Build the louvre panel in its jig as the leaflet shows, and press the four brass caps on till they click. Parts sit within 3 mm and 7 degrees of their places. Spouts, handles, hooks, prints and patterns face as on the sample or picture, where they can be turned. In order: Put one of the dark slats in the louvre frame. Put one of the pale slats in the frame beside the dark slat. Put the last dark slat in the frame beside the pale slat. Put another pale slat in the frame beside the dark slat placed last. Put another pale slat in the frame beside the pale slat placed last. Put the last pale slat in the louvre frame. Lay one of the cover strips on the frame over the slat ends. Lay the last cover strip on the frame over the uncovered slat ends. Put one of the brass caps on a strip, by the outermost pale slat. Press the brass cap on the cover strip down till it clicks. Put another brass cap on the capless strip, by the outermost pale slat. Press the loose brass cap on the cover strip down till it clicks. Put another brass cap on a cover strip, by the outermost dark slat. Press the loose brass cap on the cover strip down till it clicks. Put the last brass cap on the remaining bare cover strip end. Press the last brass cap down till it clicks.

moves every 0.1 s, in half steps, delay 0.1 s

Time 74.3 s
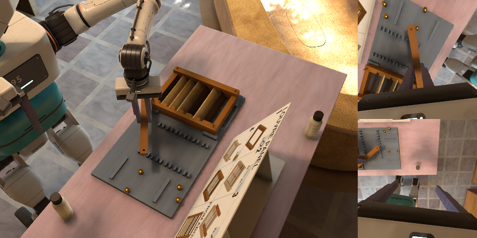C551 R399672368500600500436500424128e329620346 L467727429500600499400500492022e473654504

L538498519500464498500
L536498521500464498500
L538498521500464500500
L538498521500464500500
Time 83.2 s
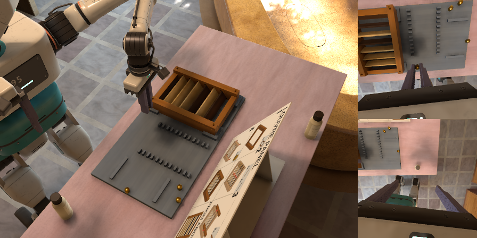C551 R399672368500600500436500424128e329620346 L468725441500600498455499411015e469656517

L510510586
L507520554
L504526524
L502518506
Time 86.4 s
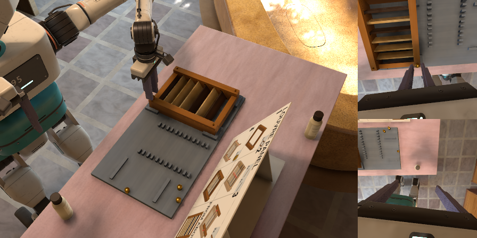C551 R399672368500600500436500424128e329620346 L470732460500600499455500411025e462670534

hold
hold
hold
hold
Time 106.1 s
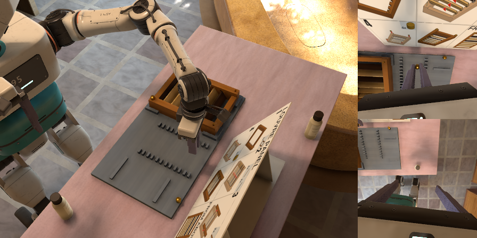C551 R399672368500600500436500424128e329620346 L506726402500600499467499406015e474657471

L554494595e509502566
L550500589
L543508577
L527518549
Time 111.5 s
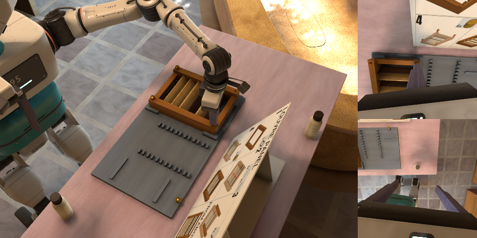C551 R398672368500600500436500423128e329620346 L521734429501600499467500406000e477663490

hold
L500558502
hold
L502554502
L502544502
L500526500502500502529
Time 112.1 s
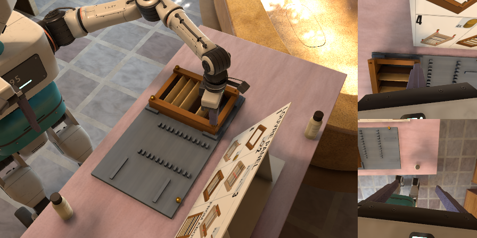C551 R398672368501600500436500424128e329620346 L521734429501600499467500406000e477663490

L498494494
L492462482498502500500e496476490
L475456448496502496500
L459478417496502492500
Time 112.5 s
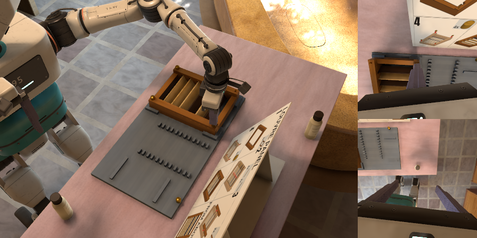C551 R400672368500600500436500424128e329620346 L521731427500600500466500406000e477661489

L454500403496502492500
L454504403496502492500e493488442
L454502403496502490500e489486436
L454500401496502490500e485492434
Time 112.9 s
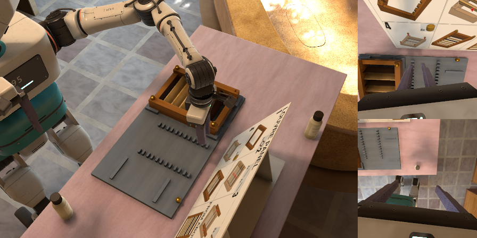C551 R399672368500600500436500424128e329620346 L511728408506600498465500406029e476658478

L454502403496504492500e481494430
L456502403496502492500
L454502403494502490500
L456508407494502490500
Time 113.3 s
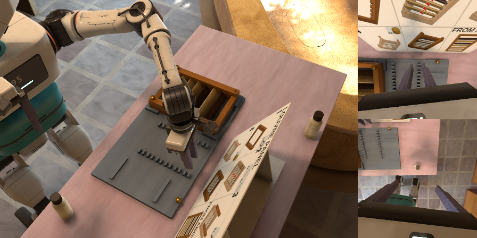C551 R399672368500600500436500424128e329620346 L501728387513599495464500407029e471656462

L463530423496502492500
L473550441
L487550470498502498500
L496536490e498510492
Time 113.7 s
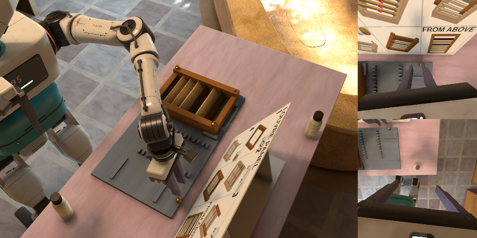C551 R399672368500600500436500424128e329620346 L493735370519598493462500407029e466661448

L500518500
hold
hold
hold
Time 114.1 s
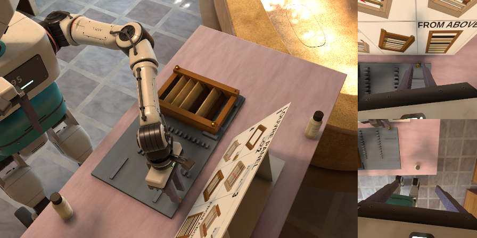C551 R399672368500600500436500424128e329620346 L492739368519598492462500408029e466662447

L500508500
L500516500
L500528500
L500536500
L500532500
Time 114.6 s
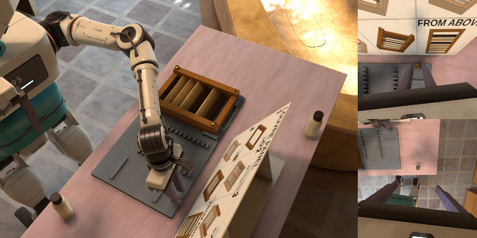C551 R399672368500600500436500424128e329620346 L492743368519598492462500408029e466664447

L500522500
hold
hold
L500500500
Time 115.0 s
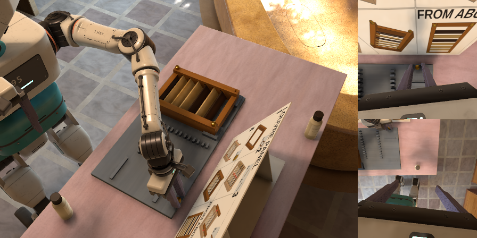C551 R399672368500600500436500424128e329620346 L492748368519598492462500408029e466666446

L500500500500500500471
hold
hold
hold
hold
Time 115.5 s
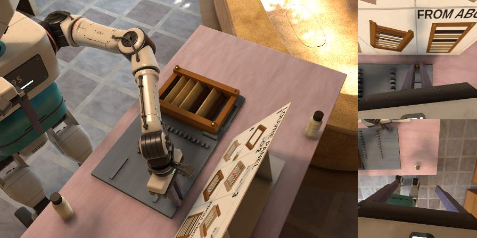C551 R399672368500600500436500424128e329620346 L492748368519598492462500408015e466666446

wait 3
L500488500
L500472500
L502446504
L506426510e498460514
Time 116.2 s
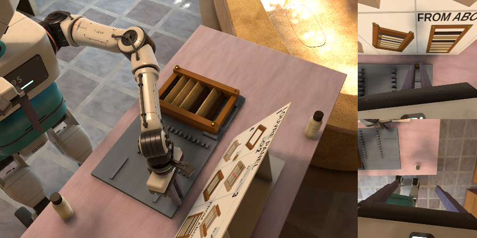C551 R399672368500600500436500424128e329620346 L492745368519598492462500408015e466665447

L517420532
L529432557
L539458575
L544480587e527484579
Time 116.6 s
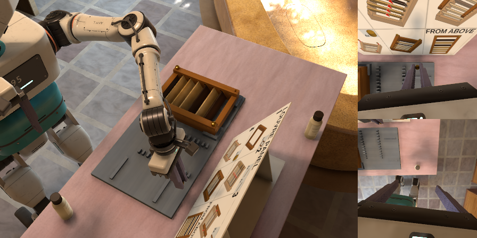C551 R399672368500600500436500424128e329620346 L496729375519598492462500408015e468657454

L548492591e522488580
L548496591
L548498591
L548498591
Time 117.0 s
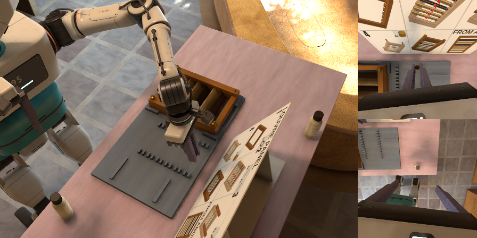C551 R399672368500600500436500424128e329620346 L506726395519598491462499408015e473654473

L548496591e507504572
L548496591e501502570
L548496591e499506568
L548496591e497512568
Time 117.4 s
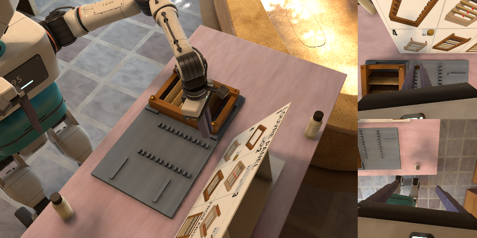C551 R399672368500600500436500424128e329620346 L517725415519598491462499408015e475655490

L548496593e495512562
L548498593
L548496591
L548496591
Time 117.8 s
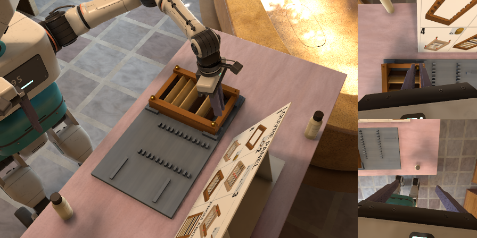C551 R399672368500600500436500424128e329620346 L527725435519598491462499408015e474658504

L548496591
L546498589e491508534
L542506583
L539512571
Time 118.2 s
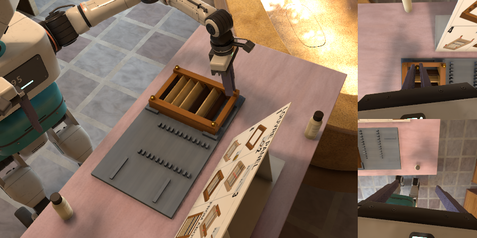C551 R399672368500600500436500424128e329620346 L538724455519598491462499408015e472662514

L525520544
L510524516
L502516504
hold
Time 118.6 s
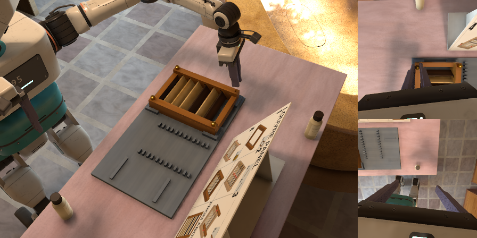C551 R399672368500600500436500424128e329620346 L543728465519598492462500408015e471665517

hold
hold
L500512498
L500524500
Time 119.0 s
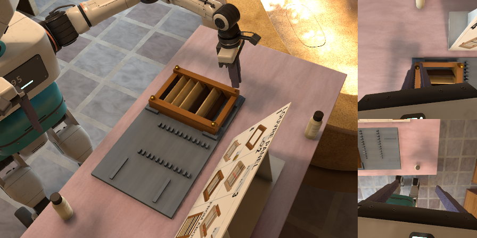C551 R399672368500600500436500424128e329620346 L543729465519598492462500408015e471665517

L500526500
L500522500
L500518500
L500516500
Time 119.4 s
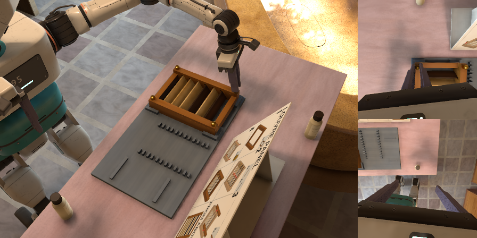C551 R399672368500600500436500424128e329620346 L543734465519598492462500408015e472667517

L500510500
hold
hold
L500502500500500500510
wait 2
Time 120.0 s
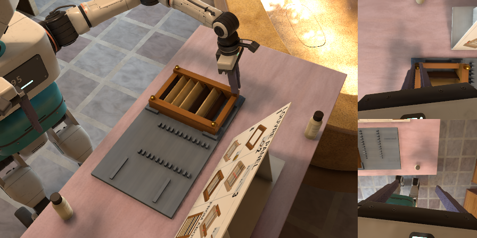C551 R399672368500600500436500424128e329620346 L543735465519598492462500408015e472667518

hold
hold
hold
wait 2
L498496500504500506500
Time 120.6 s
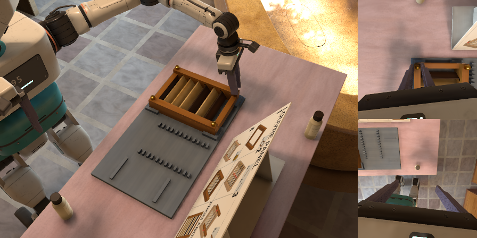C551 R399672368500600500436500424128e329620346 L543736465519598492462500408025e472667518

L498492502506500512500
L500490500508500518500
L498488500508500522500
L498488500508500518500
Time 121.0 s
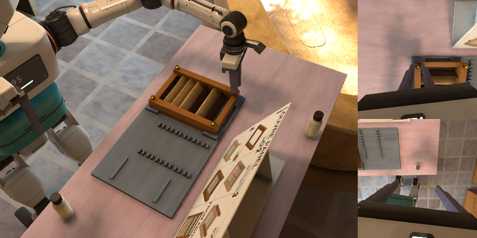C551 R399672368500600500436500424128e329620346 L543734466509600496462500408025e474666511

L498490500508500514500
hold
hold
hold
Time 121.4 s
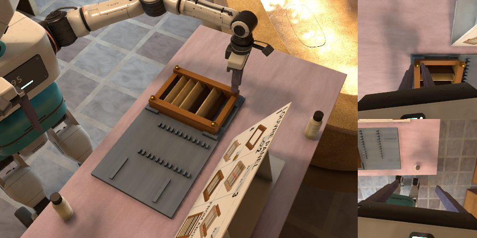C551 R399672368500600500436500424128e329620346 L543732465500600500462500408025e477666501

L500500500500500500475
hold
hold
hold
